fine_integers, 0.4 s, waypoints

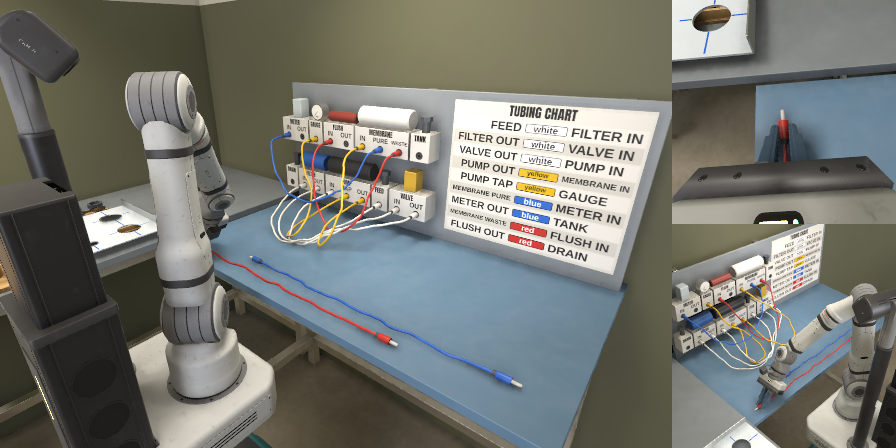R 276 348 16, 0 60 -80, 100 1 0, 13. Camera -255 -664 531, 68 61 -40, 66 -75 -2
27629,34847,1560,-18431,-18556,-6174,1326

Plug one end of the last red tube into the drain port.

27086,35635,4606,-19155,-18046,-6382,33
